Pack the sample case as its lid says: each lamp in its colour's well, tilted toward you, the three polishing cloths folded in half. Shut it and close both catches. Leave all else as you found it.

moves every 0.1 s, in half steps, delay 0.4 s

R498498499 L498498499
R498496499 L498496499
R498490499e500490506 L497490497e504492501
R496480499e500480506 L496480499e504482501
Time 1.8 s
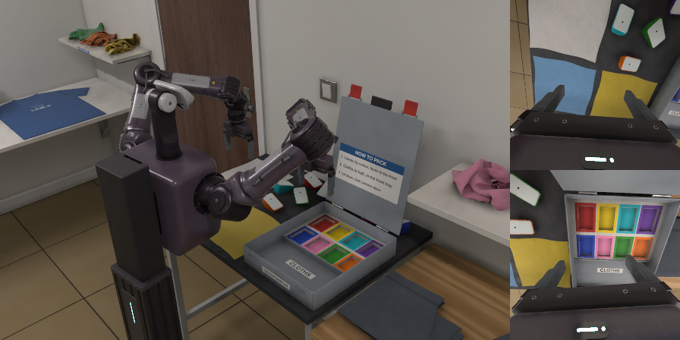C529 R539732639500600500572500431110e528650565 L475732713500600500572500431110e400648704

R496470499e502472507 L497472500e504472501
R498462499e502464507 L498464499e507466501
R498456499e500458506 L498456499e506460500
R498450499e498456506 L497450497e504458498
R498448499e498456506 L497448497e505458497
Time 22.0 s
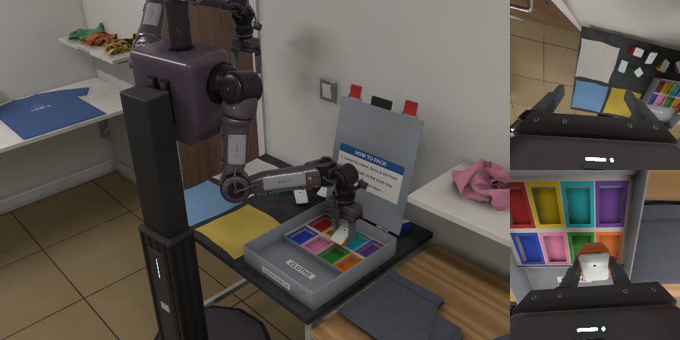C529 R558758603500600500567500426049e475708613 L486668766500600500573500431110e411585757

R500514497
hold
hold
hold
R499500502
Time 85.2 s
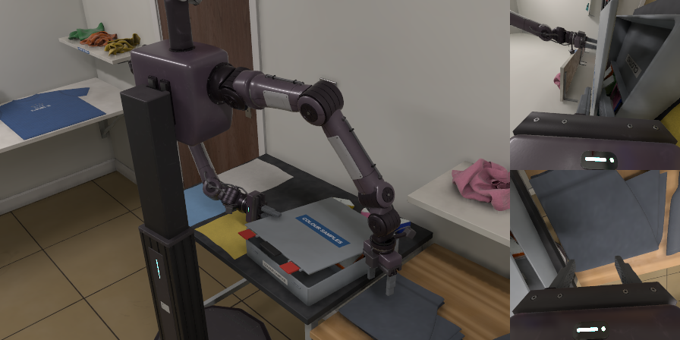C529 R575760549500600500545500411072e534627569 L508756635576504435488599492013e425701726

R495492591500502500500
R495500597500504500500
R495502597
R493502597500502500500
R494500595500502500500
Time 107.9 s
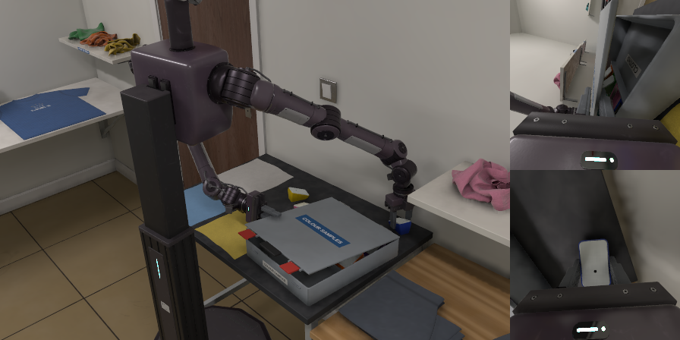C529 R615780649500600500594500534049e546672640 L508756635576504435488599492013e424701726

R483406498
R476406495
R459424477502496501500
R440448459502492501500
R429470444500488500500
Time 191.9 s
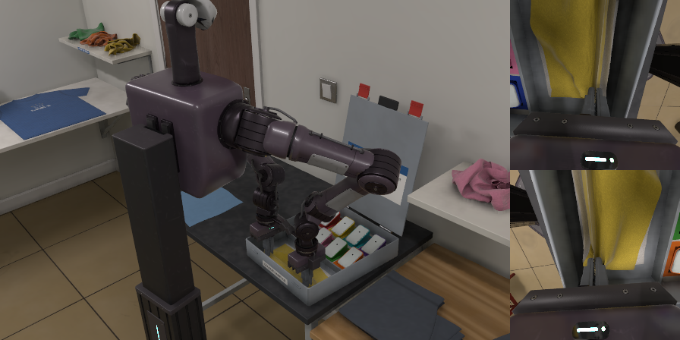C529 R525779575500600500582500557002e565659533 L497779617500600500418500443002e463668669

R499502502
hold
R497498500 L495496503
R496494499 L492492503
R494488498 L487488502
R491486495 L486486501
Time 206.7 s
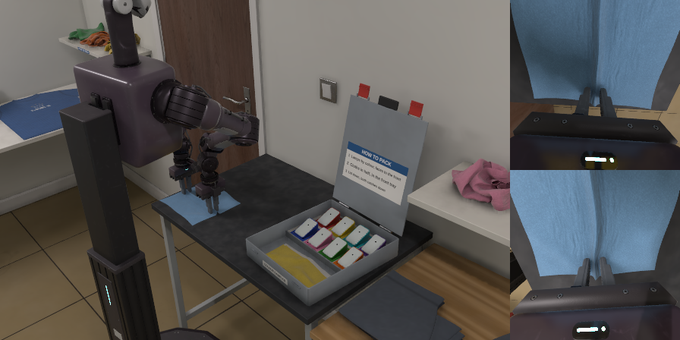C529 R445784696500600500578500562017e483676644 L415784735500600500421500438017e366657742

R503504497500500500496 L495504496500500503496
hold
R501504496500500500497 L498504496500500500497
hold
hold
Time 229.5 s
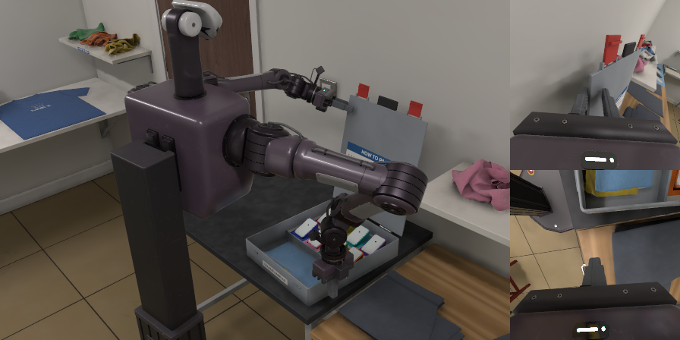C529 R540760541500600500582500557000e565644487 L577681686588528463466484407025e450648665

L442492457511512481500
L440496456513514479500
L439500458514514481500
L440504459514512481500
L440508459514512481500
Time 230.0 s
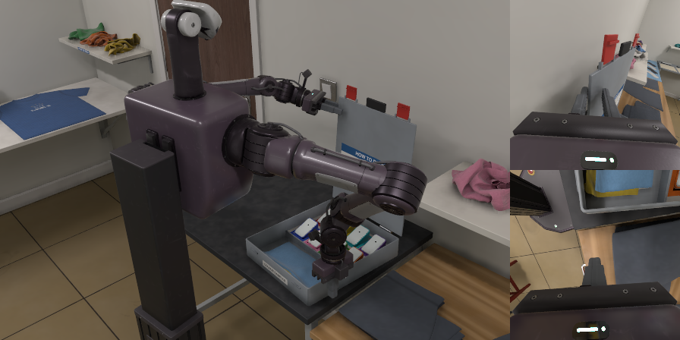C529 R540760541500600500582500557000e565644487 L566680678589520458458496409025e434652670

L442510457516514482500
L440512459516514482500
L440518459516512482500
L443522459514512483500
L445522460517512483500e470494498
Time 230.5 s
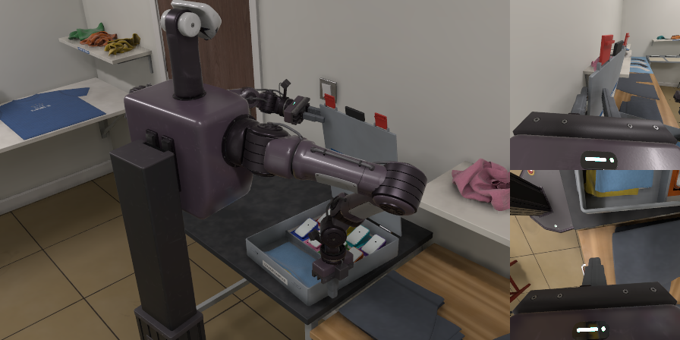C529 R540760541500600500582500557000e565644487 L550680667586510450449517416025e417657671

L446524461517512483500
L446528461517512483500
L446532461519510485500
L449534464519510485500
L449538464519510485500
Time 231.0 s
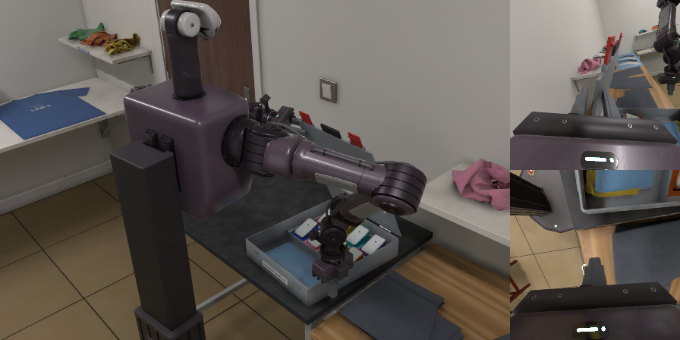C529 R540760541500600500582500557000e565644487 L534686655581505441444539427025e405657670

L451540465519510485500
L455542466520510486500
L457546468520510486500
L457548468520508486500
L458550469520508486500
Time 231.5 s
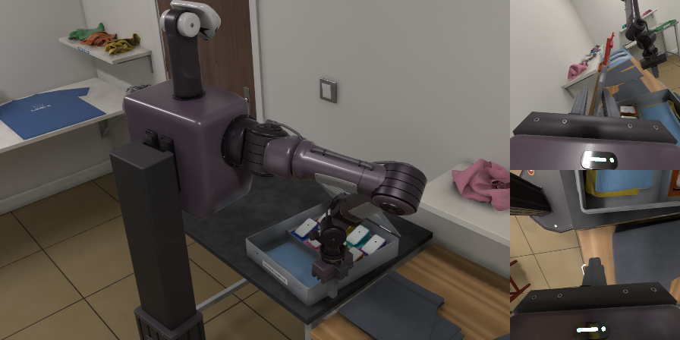C529 R540760541500600500582500557000e565644487 L520695645575504434445559441025e397656668

L460552470520508486500
L463554473519506485500
L464556474517504483500
L467558477516502482500
L469560478514500481500e510520495
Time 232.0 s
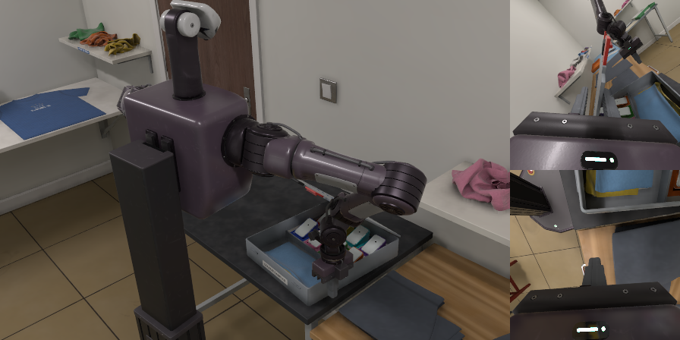C529 R540760541500600500582500557000e565644487 L508709636570508429450577459026e393656667

L470560479513498479500
L475562481511500481500
L476566482513500482500
L479564484514500481500
L481560489513500482500
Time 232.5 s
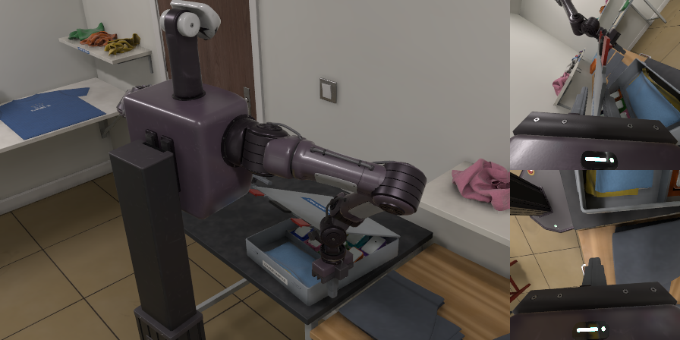C529 R540760541500600500582500557000e565644487 L499723630569508428461588473026e394659666

L484556491512500484500
L485552495510500485500
L484546500509500487500
L486540504508500488500
L489534504508500491500
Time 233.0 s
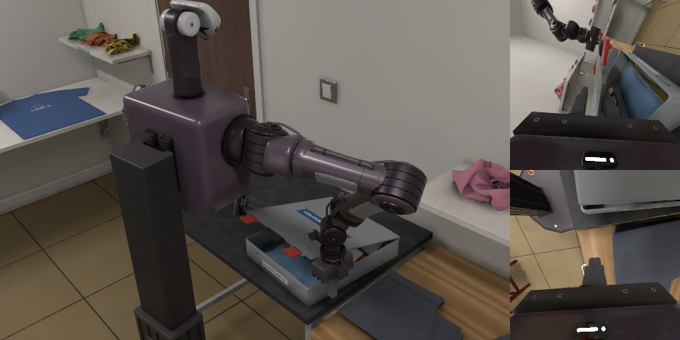C529 R540760541500600500582500557000e565643487 L493743626570504429480597486026e398670662

L490528505505500494500
L489524506504500493500
L491518508
L493512505503498497500
L495504503
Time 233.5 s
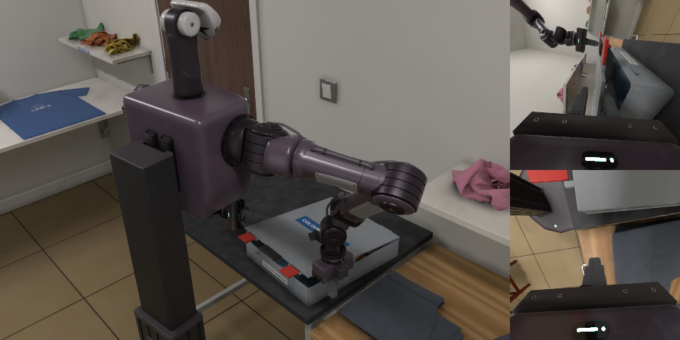C529 R540760541500600500582500557000e565643487 L490755625570502429492600494026e402679657

hold
hold
hold
L497498500
L495498503
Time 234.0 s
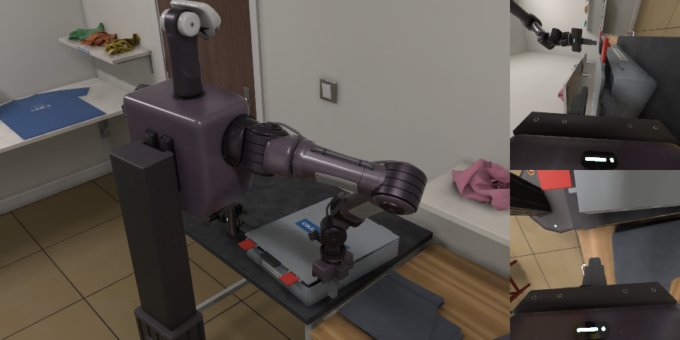C529 R540760541500600500582500557000e565643487 L488760627571501430497600498026e404683654

L493498508
L492498509
L492498509
L491498508
L491498508
L492500509
L492498509
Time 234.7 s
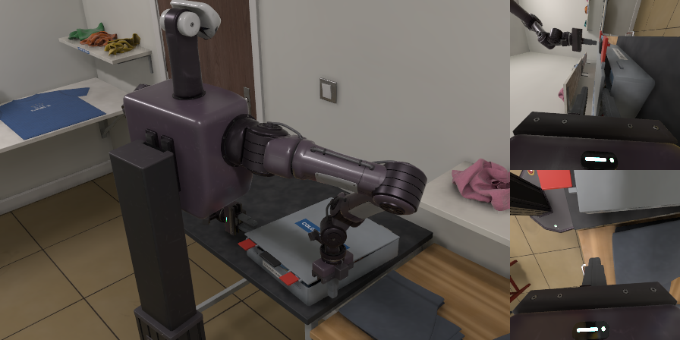C529 R540760541500600500582500557000e565643487 L487760628571501429497600498026e403683654

L492498506
hold
L497500500
hold
hold
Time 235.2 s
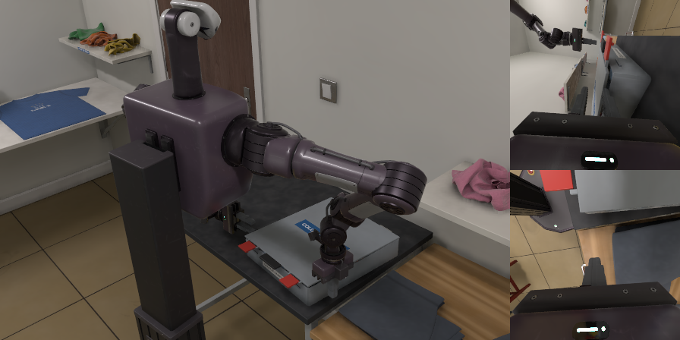C529 R540760541500600500582500557000e565643487 L485760631571501429497600498025e403683654

hold
hold
L500498500
L501498498
L501498498
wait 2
R499498507 L493494505
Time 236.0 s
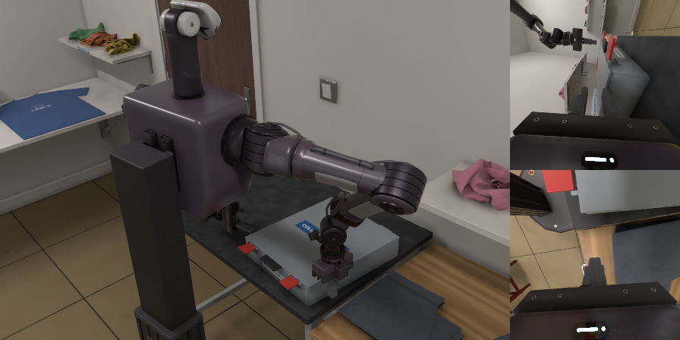C529 R540760541500600500582500557000e565643487 L485760631571501430497600498025e403683654

R500494516 L490488512502500501500
R499492526 L488488511502494507500
R498490533 L490488505499488513497
R499486541 L493488499501484517500
R498484548500500500510 L495490493503482521500
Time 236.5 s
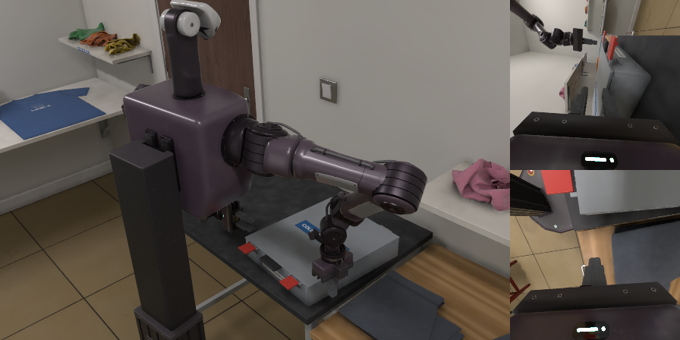C529 R540760543500600500582500557000e565644488 L484760632571501430497600498025e402683655

R498488554500500500507 L495492490503480524500
R497490558500500500515 L495490490503478524500
R497494558 L495490490503478527496
R497498558500500500515 L495490490503478527495e472460508
R496500557 L495490490503478524500
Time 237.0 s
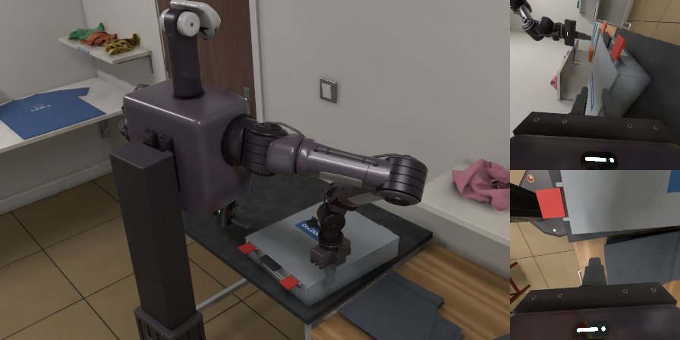C529 R540757554500600500582500557000e569645497 L483757633579514440481598498023e394674659

R496500557501500498517 L495492490503478524500
R496498557 L492492491505478525500
R496498557500500500510 L492490491505478525496
R497498558 L495494488502478525500
R497500558500500500510 L496498483502478525500
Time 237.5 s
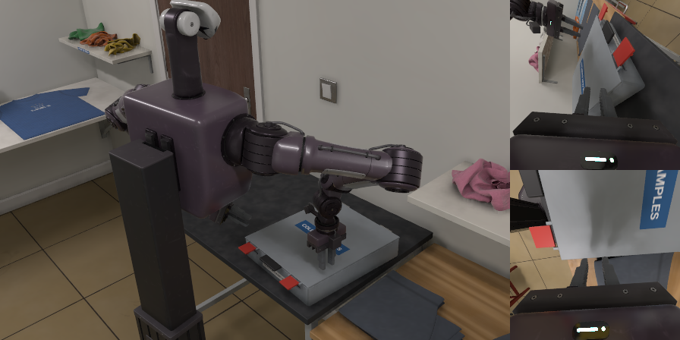C529 R539756571500600500582500557032e572648514 L482754630584535458459591494017e384663660

R497500558 L496504480505478525500
R498498557500500500510 L497508476505478525496
R498498557 L497510473503478524500
R496498557501500498510 L495510472502478525500
R496498557 L495510472503478527500
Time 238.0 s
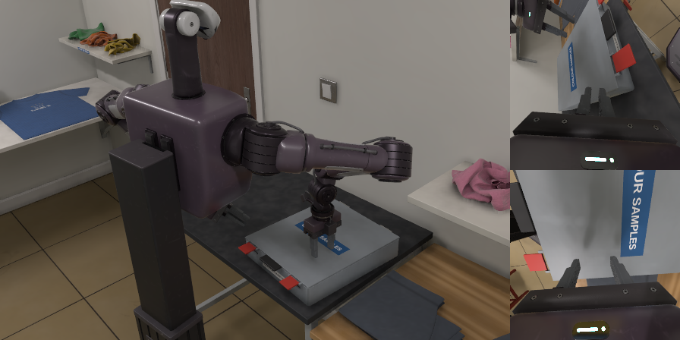C529 R538756586500600500582500557055e572651530 L480753628580555475441580486013e378656659

R497500558500500500517 L497508473505478525500
R497506556 L495508475505476525500
R498512551502500501511 L494508473503476527503
R498520538 L494508471503478527503
R499526523 L494508471505478525503e543536503
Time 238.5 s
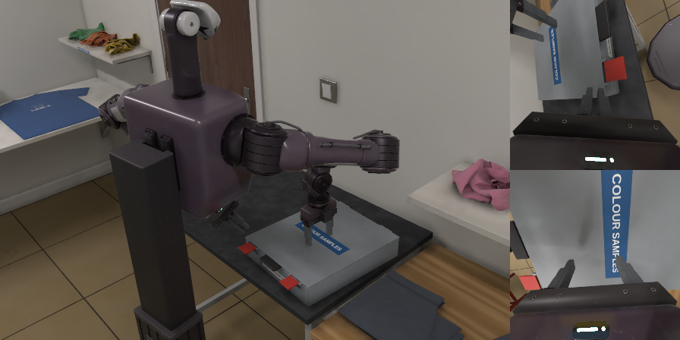C529 R537756604500600500582500557082e568653544 L479756620566575495427562473009e380660659

R498526509 L494506473503480524503
R499520502501500498500 L494506476503482521496
R500516497 L494506479503484518500
R498512496 L496504480503486515497
R500510497 L496504483502490513497
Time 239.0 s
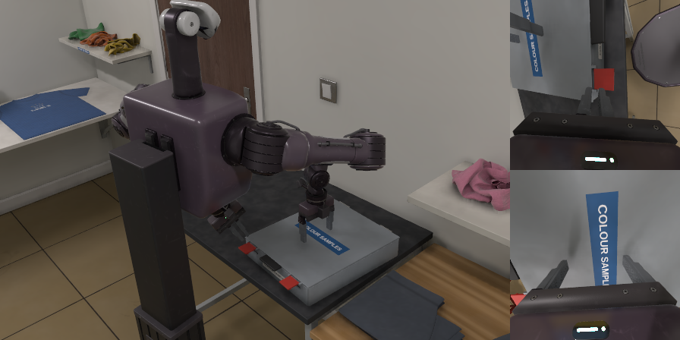C529 R537761615499600500582501557100e562656555 L478758614547588508421546459012e389669659

R501508498 L493504486501492511500
R501512498 L495502490501492508500
R501514498 L498502493500494506500
hold
L500502500502500501500
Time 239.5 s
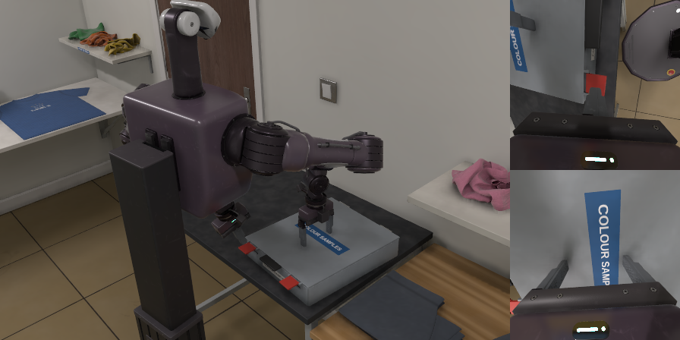C529 R537765616500600500582500557100e561659556 L477760609531594516421534449000e395680654

hold
hold
hold
hold
L501504496
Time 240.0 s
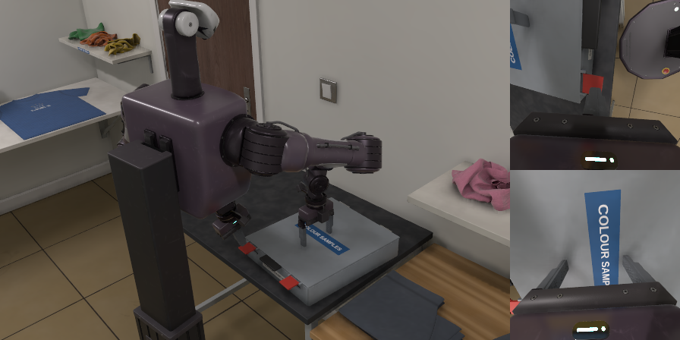C529 R537765616500600500582500557100e561659556 L476760608525595518422531446000e394686648

L501510496
L500514497
L498516496
L498518496
L497520497
L497520497
L497518497
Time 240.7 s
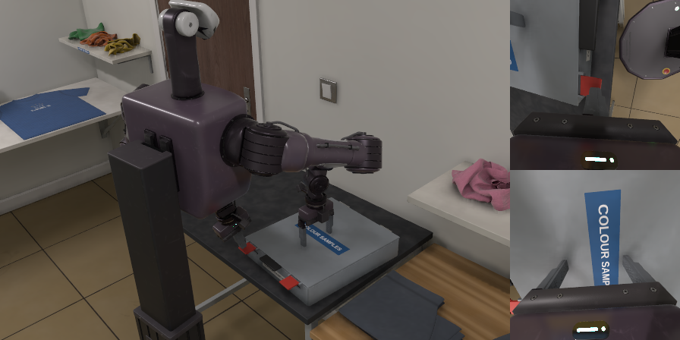C529 R537765616500600500582500557100e561659556 L476763607525595518422531446000e396685650

L500518497500500497500
L501518498502500494500
L504518501505500494500
L505518504505500494500
L506514505504500493500
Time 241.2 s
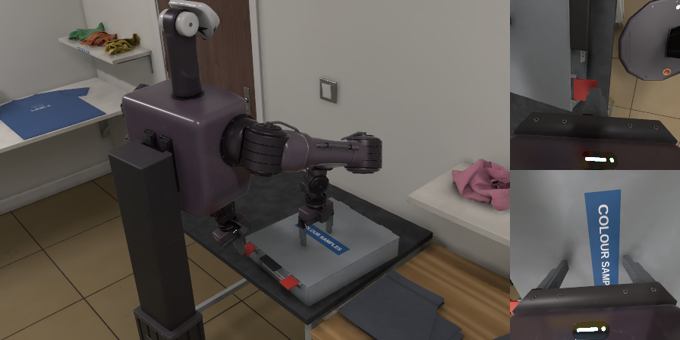C529 R537765616500600500582500557100e561659556 L476768606526595518422531446000e399684652

L508512507505500494500
L509512505505500494500
L509510505504500493500
L509508508504500493500
L510508506504500495500
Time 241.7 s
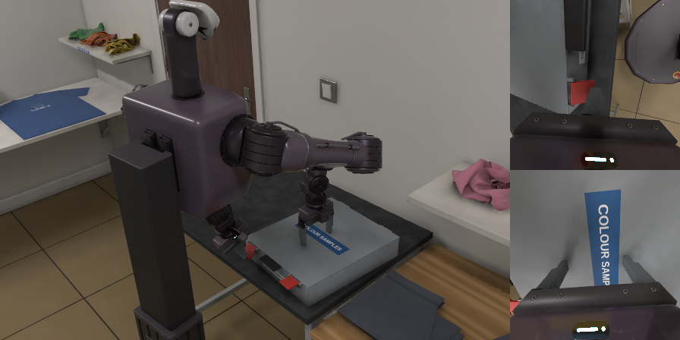C529 R537765616500600500582500557100e561659556 L477773607532592522424539447000e408681657

L510506506503500497500
L509504505
L508502507
L508502507
L509502508
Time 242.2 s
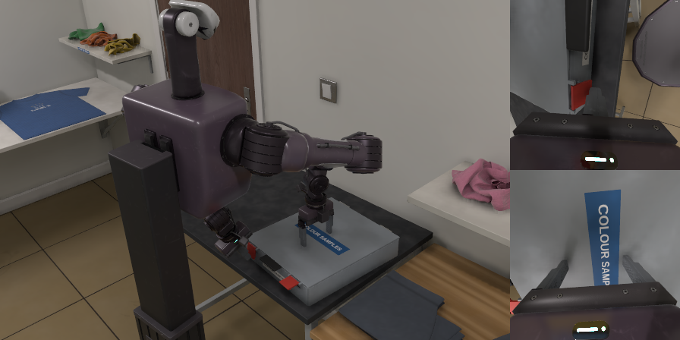C529 R537765616500600500582500557100e561659556 L480776609537589525427545449000e415680658

L511502509
hold
hold
R500516497 L511502509
R500518497e496502507 L513504509
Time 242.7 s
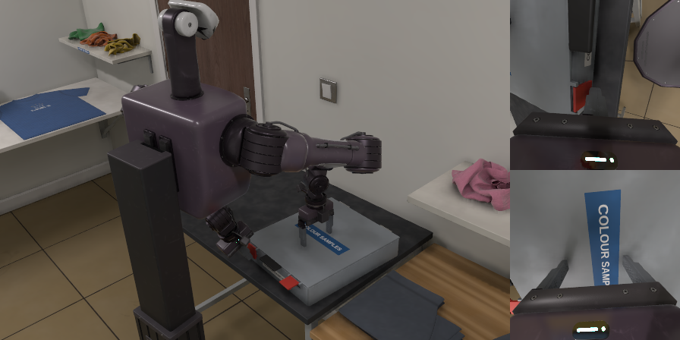C529 R537765616500600500582500557100e560659556 L481776610537589525426545449000e415681658

L515504510e511500502
L516504512e511498502
Le506500500
hold
hold
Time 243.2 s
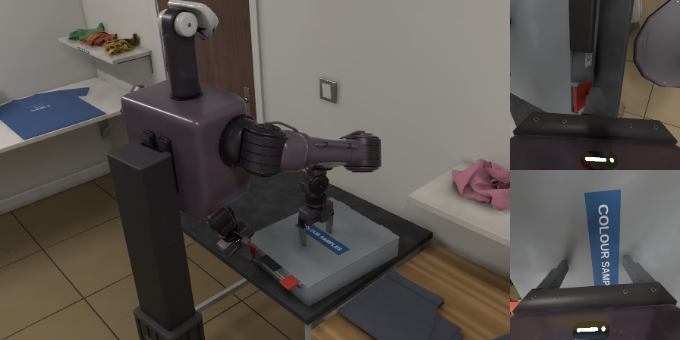C529 R537765616500600500582500557100e560658557 L481776610537590525426544449000e414681658

L515504510
L518504513
hold
hold
L512502508
L505502504
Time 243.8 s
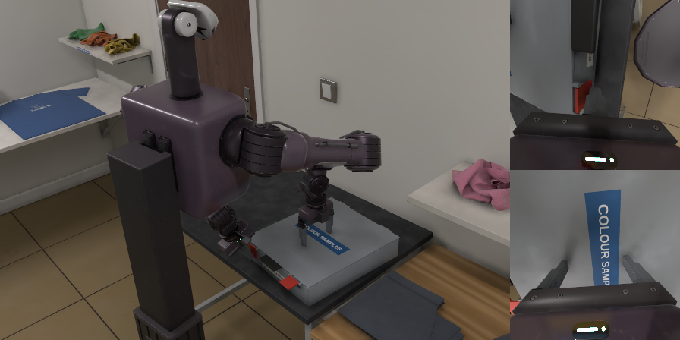C529 R537765616500600500582500557100e561658557 L482776610536590525426544449000e415680658

L494500495
L485496487500500500500
L481484473499500504500
R501520498 L482474466499500504500
L490466462497500503500
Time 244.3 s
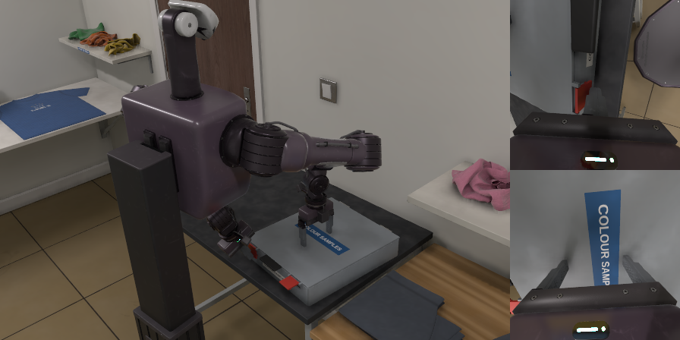C529 R537765616500600500582500557100e561658557 L481776610537589525427545449000e415680658

L499464462497500503500
L509468460497500503500
L518472458497500503500
L524472460497500503500
L527474460497500503500
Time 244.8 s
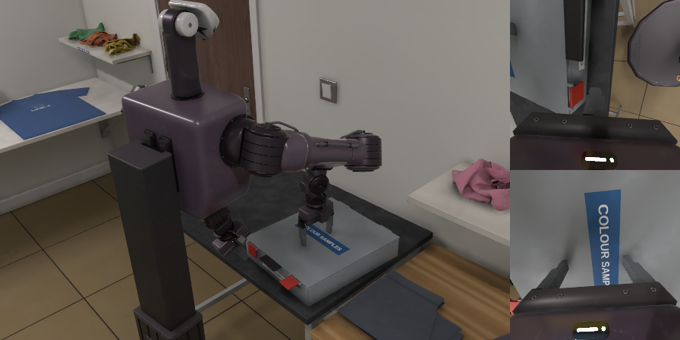C529 R537765616500600500582500557100e561658557 L478769602534591524425542448000e416681658

L528480461497500503500
L531486461497500503500
L534492461499500504500
L535496459499500504500
L537496458497500503500
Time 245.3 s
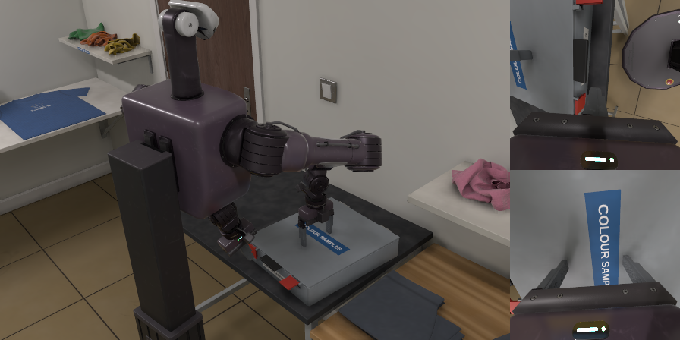C529 R537765616500600500582500557100e561658557 L482762592532592522424539447000e414689651

L535498459
L534498461499500502500
L535498459497500503500
L535498459497500503500
L534498461497500503500
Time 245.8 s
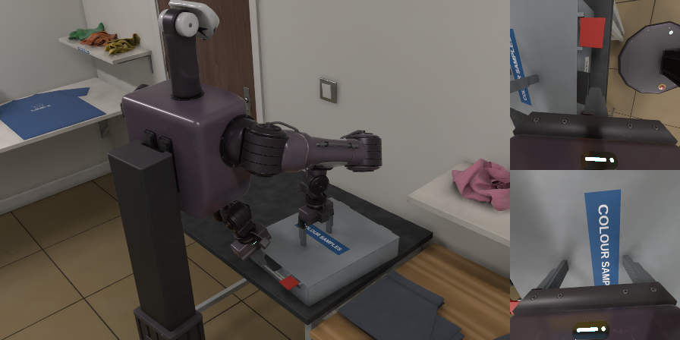C529 R537765616500600500582500557100e561658557 L492760580528594520423535447000e418699637

L530498465
L526500470
L522502474
L518502479
L512502486
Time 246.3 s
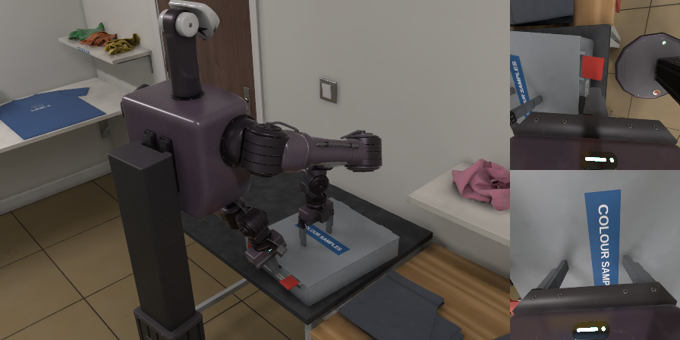C529 R537765616500600500582500557100e560658557 L503760568525595518422531446000e426704624

L508502491
L504500495
hold
L499500502
hold
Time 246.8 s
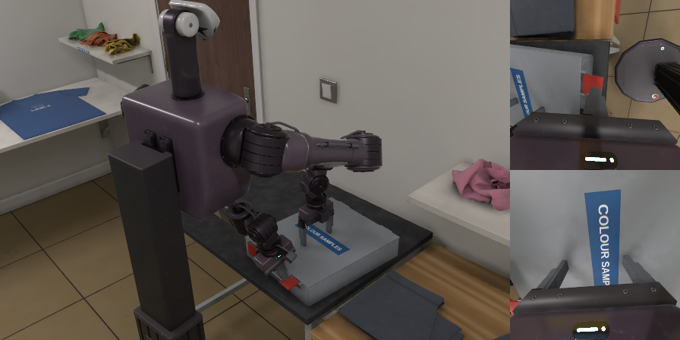C529 R537765616500600500582500557100e560658557 L508760562525595518422531446000e432705618

hold
hold
L500500503
hold
L500500503499500502500
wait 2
L499506502
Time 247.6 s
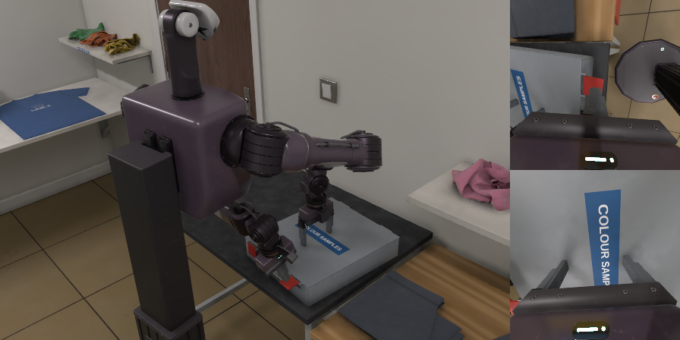C529 R537765616500600500582500557100e560658557 L509760562526595518422531446000e433706617

L497510500
L497514500
L497516500
L497518500
L496520499
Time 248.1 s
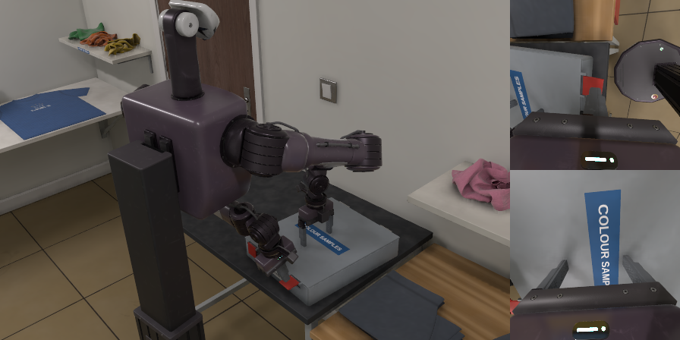C529 R537765616500600500582500557100e560658557 L508761562525595518422531446000e432706617

L496520499
L496520499
L498518499501500496500
L502518501504500493500
L502518504505500494500
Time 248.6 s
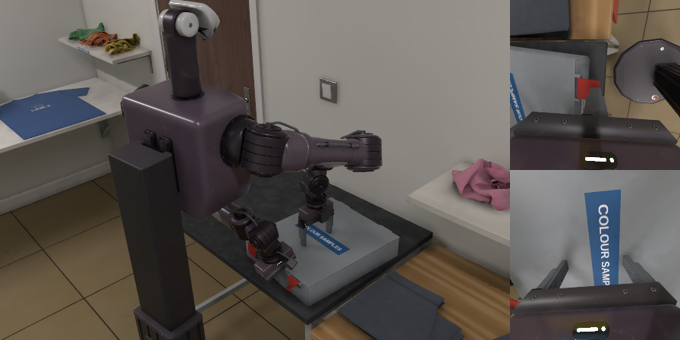C529 R537765616500600500582500557100e560658557 L508766561525595518422531446000e432706617

L503518505505500494500
L506516505504500493500
L508514507504500493500
L509512508504500493500
L509510508502500494500
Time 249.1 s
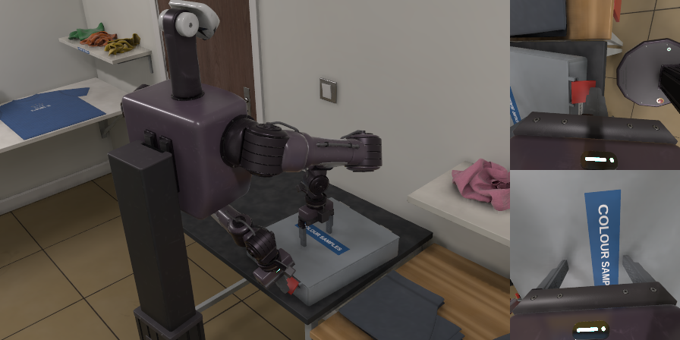C529 R537765616500600500582500557100e560658557 L508771561529593521423536447000e435704619

L509508508504500495500
L509506508504500495500
L509504508
L508504507501500498500
L509504508501500498500
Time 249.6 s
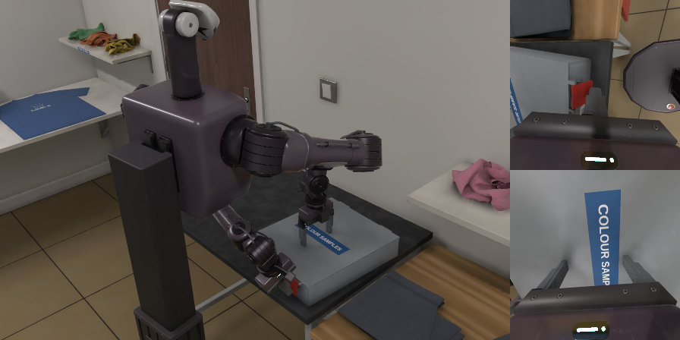C529 R537765616500600500582500557100e560658557 L510775563535590524426543448000e440702621

L512506510
L514506512
L515506513
L518506513
L518506513
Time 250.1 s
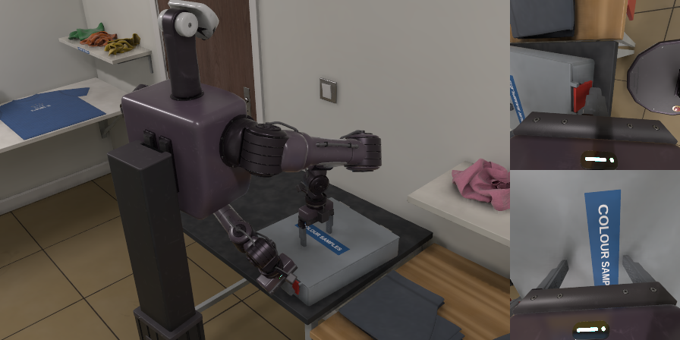C529 R537765616500600500582500557100e560658557 L512776564537589526427545449000e442702621

L519506514
hold
L519508514
hold
hold
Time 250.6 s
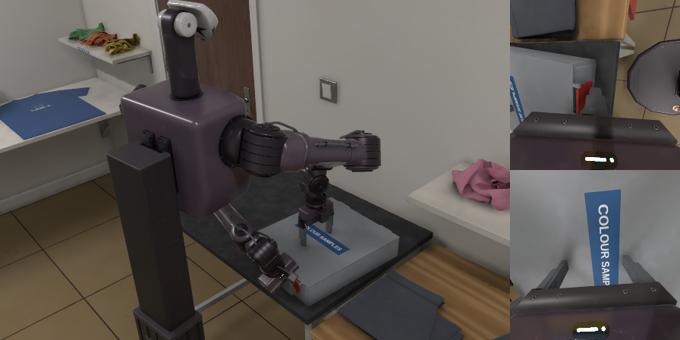C529 R537765616500600500582500557100e560658557 L513776565537589526426545449000e442702621

L514506512
R500518497 L508504507
R500512497 L499502502
R500504497 L487498494499500502500
R501492498 L475490489497500503500
R503476497500500500503 L466478484497500503500
R501460490 L465466488496500505500
